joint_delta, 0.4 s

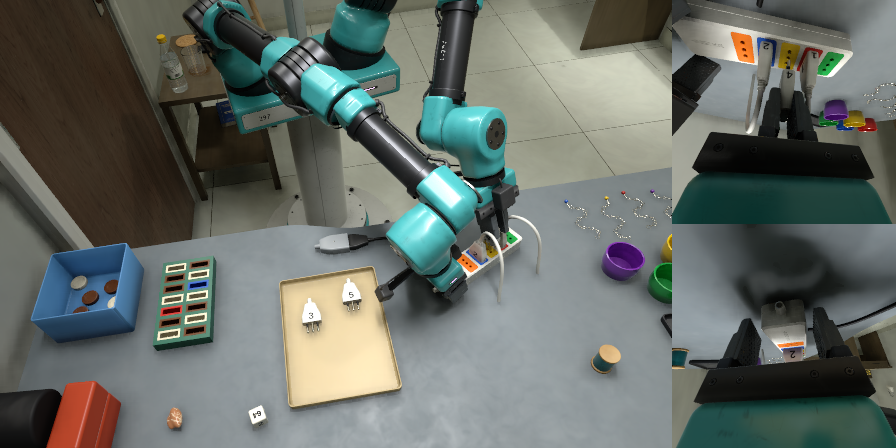R joints -16 82 30 3 73 -90, 816 31 36, -10 36 -93, -96 -27 0, 66. L joints -10 53 92 -66 32 79, 785 142 101, 40 12 -91, -27 96 1, 12. Camera 1240 -261 799, -63 15 -76, 32 94 -8

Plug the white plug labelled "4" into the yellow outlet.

R500497506501496500444 L500500500500500500488
